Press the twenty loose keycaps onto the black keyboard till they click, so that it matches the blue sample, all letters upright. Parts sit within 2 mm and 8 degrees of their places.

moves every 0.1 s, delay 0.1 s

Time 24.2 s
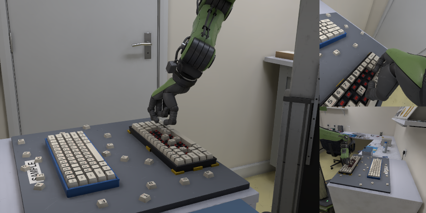C516 R498576475491598483439508579014t517526607i517568608m506543574r490540566e539496526

R452500509503504509500
R453503509503504507500
R457506509502504506500
R466508508501504504500
R475508507501503502500
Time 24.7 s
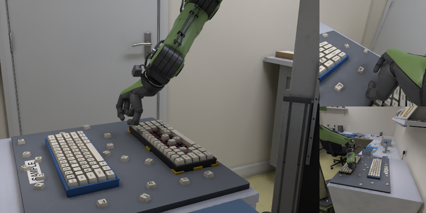C516 R474578480477597488444497583014t517526607i517568608m506543574r490540566e531497519

R486505505
hold
R500498501500500501500
hold
R499501500
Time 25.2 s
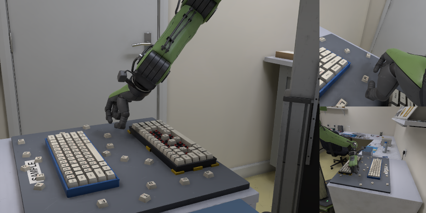C516 R469580481476596489446496584014t517526607i517568608m506543574r490540566e530497518

R492508499500500500500
R486515499499500499500
R489517499499500498500
R495515500
R499508500500500499500
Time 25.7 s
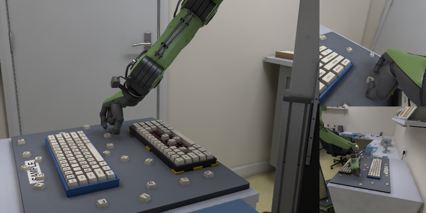C516 R464586481478597488446498584014t517526607i517568608m506543574r490540566e530500512

R500502500
hold
hold
Rt501504500i501496500
R500501500t501505500i501495500
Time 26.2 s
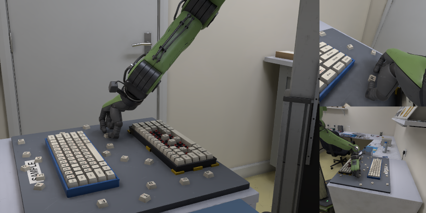C516 R464588481479597488446499584013t517527607i517567608m506543574r490540566e530501511

Ri500495500
Ri500495500
Rt500501500i501495500
R500500499t500502500i501495500
Rt500503500i501495500
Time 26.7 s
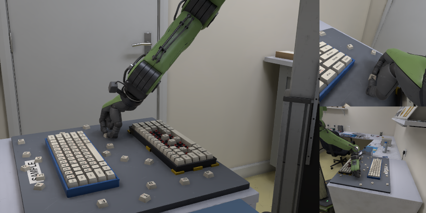C516 R464588481479597488446499584005t518532607i519559608m506543574r490540566e530501511

Rt500500499i500499499
Rt500501498i500498498m500500498r500500498
R500499500m500500497r500500497
R500497500t500503499i500497499m500500497r500500497
R500495500m500500497r500500497
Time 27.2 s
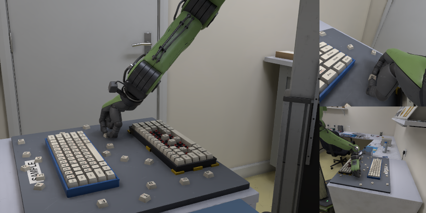C516 R464587481479597488446499584005t518532607i518559608m506543572r490540563e530501511

R501494500501499501500m500500497r500501498
R500493500
R500494500501499501500
R500496500
R500499500501500500500
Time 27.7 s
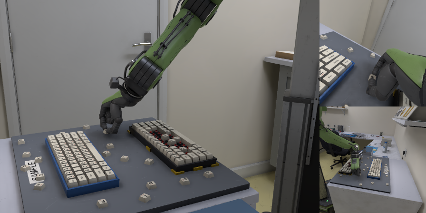C516 R464584481478597489445497583004t518532607i518559608m506543569r490541561e529499513

hold
hold
R501496499
R501491500501499501500
R504488501502499501500
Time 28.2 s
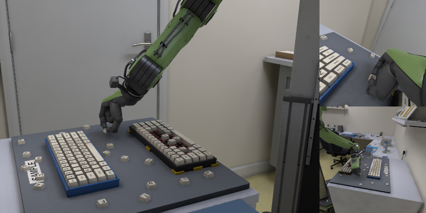C516 R464583481477597490444495583004t518532607i518559608m506543569r490541561e529498514

R509487503502501501500
R518489506501504502500
R527492509499507502500
R537496512498510501500
R543499513498511500500
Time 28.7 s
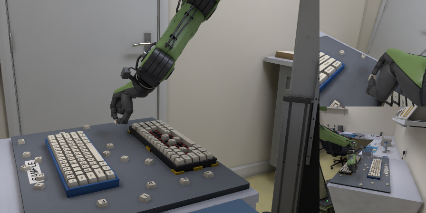C516 R475578485474596493453494588004t518532607i518559608m506543569r490541561e532496521

R546502513498512499500
R545504513499512498500
R538504511499510498500
R530504508499508499500
R517503504
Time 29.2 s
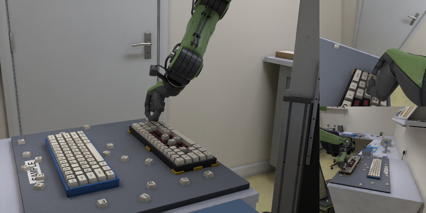C516 R497579492475597495471497596004t518532607i518559608m506543569r490541561e542497528

R506502501500501499500
hold
hold
hold
hold
B500500505
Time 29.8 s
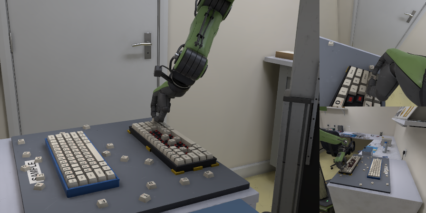C516 R498579492475597495471498596004t518532607i518559608m506543569r490541561e542497528

B500500519
R499500499 B500500537
B500500549
R500499498 B500500549
B500500538
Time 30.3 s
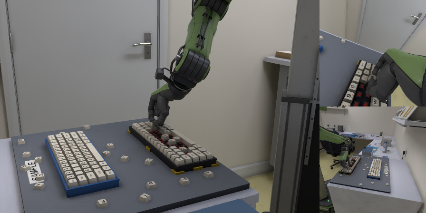C516 R497579478476597492461498592004t518532607i518559608m506543569r490541561e536497517

B500500520
hold
R500501502
hold
hold
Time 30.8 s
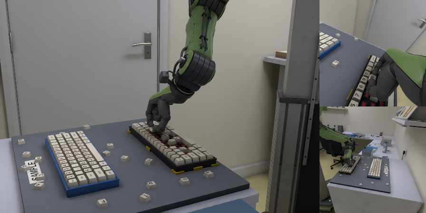C516 R497579472477597491456498590004t518532607i518559608m506543569r490541561e535497514

hold
R500502501
R500504502
R501505502500501499500
R501504501
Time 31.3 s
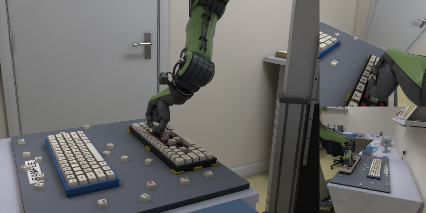C516 R497581472477597491456498590004t518532607i518559608m506543569r490541561e536498514

R500502500
hold
hold
R500500499
R500499498
hold
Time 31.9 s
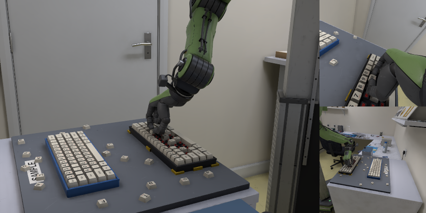C516 R497581472477597491457498590004t518532607i518559608m506543569r490541561e536498514

hold
R500500500
hold
hold
R500500501
R500499502
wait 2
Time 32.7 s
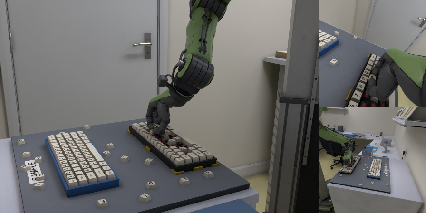C516 R497581473477597491457498590004t518532607i518559608m506543569r490541561e536498514

hold
R500502500
R500503500
hold
hold
hold
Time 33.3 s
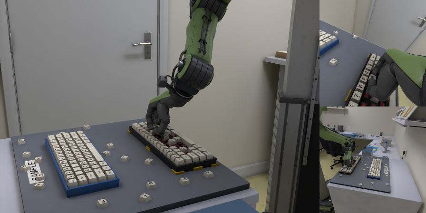C516 R497582473477597491457498590004t518532607i518559608m506543569r490541561e536498514

hold
R501500499
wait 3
Rt499501499i500498499
Rt499500500i500499500
Rt500498500i500502500
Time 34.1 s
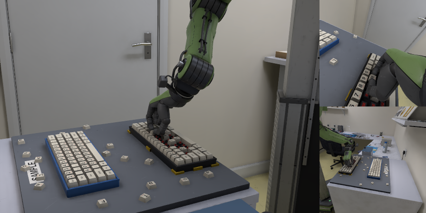C516 R497582472478597491457498590004t517532607i518559608m506543569r490541561e536498514

Rt501496501i500503500
Rt500494501i499507500m500500501r500500501
Rt500496499i499507499m500500503r500499503
Rm500500504r500499504
Rt500500499m500500504
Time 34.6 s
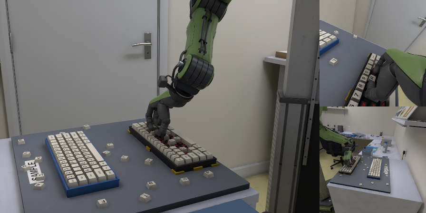C516 R497582472478597491457498590014t518526606i517567607m506543572r490540565e536498514

Rr500500502
hold
hold
R502496496495497501500
R504492492490494501500
R507494490488493500500
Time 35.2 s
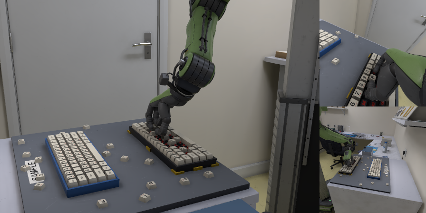C516 R498580470477596483453504588014t518526606i517568607m506543574r490540566e535496517

R508498489487494499500
R505500492491497499500
R502501497
R500503499
R500504500
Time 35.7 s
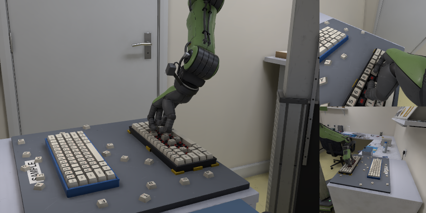C516 R500580467480593470449516584014t518526606i517568607m506543574r490540566e535493520

R500505500501501499500
R500506500
R500507499
R500507499i499501503
R500507499
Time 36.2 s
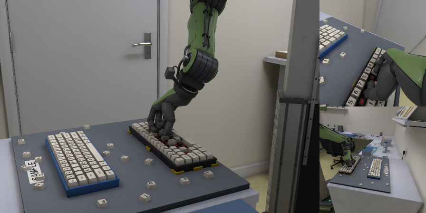C516 R500582467480594472450515585013t518526606i518566605m506543574r490540566e536494519

R499506498
Ri499503505
Ri499504506
Ri498505506
R500506499i498505506
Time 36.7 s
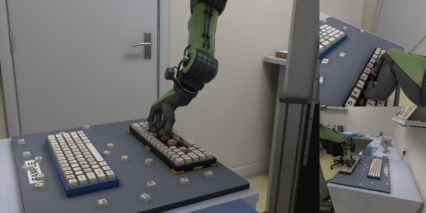C516 R500582467480594472450514585013t518526606i518565606m506543574r490540566e536494519

R501506500i498506506
Ri498506506
Ri498507506
R499507498i497508507
R497507495
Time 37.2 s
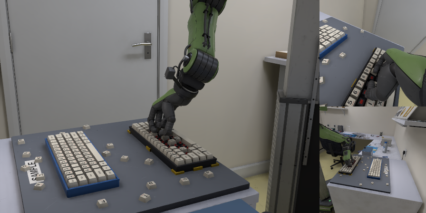C516 R500581467480594473449514585013t518526606i518565607m506543574r490540566e536494519

Ri497508507
R498507496i497508506
R499502498498499499500
R500495500498498500500i498508505
R498491505498498501500i498507503
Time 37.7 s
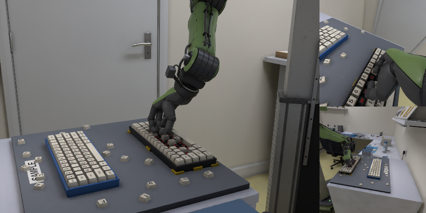C516 R500580466480594472448515584016t518526606i516570612m506543574r490540566e535493519

R497489511498498502500
R499492508498498501500i501496496
Ri502493495
hold
hold
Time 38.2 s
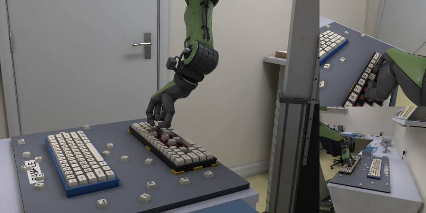C516 R499577469479593469446515583014t518526606i517568608m506543574r490540566e532488523

hold
hold
R500500501
R500500501
hold
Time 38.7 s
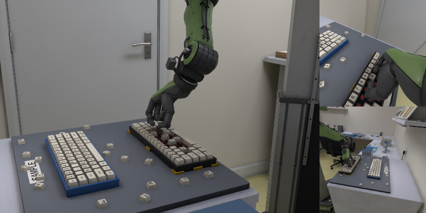C516 R499577470479593469446515583014t518526606i518567608m506543574r490540566e532488523

hold
R490498494502498501500
R479497486504495503500
R469497477506493503500
R462497472508491503500
R459501470509491502500
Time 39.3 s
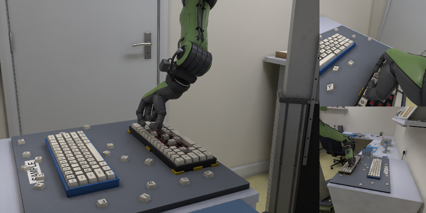C516 R487576461478594475438506578014t518526606i518567608m506543574r490540566e528492514

R460505471509493501500
R468508477507495499500
R477509484505496498500
R488505493
hold
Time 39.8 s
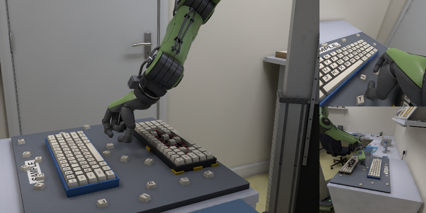C516 R472580450481597484431499572014t518526606i518567608m506543574r490540566e525499500

R500499501
R500499500500500500500
R500500500
R499501500
R496505499500501500500
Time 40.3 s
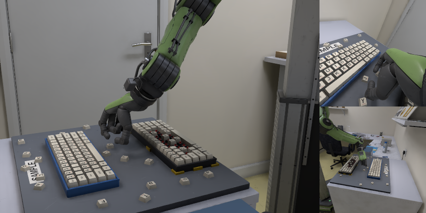C516 R472580451481597484431498572014t518526606i518567608m506543574r490540566e525499500

R492509497500502499500
R491512497500502499500
R492513497500502499500
R495512498500501498500
R498510499
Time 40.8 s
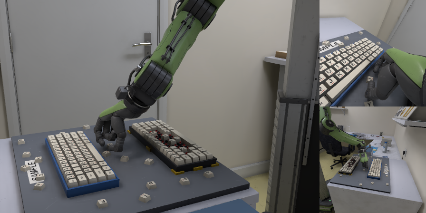C516 R468586449483597485433500574014t518526606i518567608m506543574r490540566e526502493

R500505501
hold
R501500500500500500500
R500500500
Rt500501500i500496500
Rt500502500i500495500
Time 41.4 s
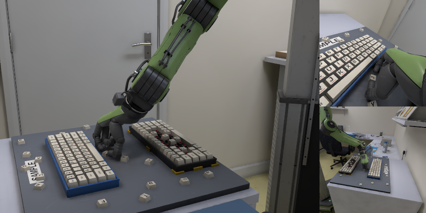C516 R468588449484597484433501574014t518526606i518567608m506543574r490540566e526503492

Rt500503500i501495500
Rt500503500i501495500
Rt500503500i501495500
Rt500503500i500495500
Rt500503500i500495500
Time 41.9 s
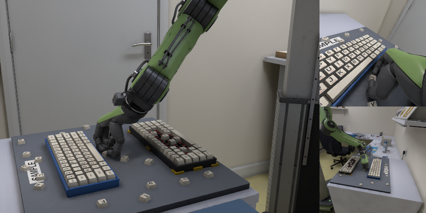C516 R468588449484597484433501574005t518531607i519559608m506543574r490540566e526503492

Rt500499499i500499499
Rt500500499i500498499m500500499r500500499
Rt500502499i500497499m500500498r500500498
Rm500500497r500500497
hold
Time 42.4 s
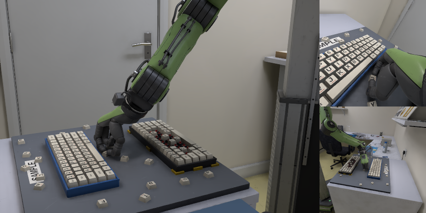C516 R468588449484597484433501574005t517531607i518558609m507543572r490540564e526503492

hold
R500499500i501496498
R500497500t500502499m500500499r500501499
R500495500501499501500t500502498m500500498
R500494500r500500498
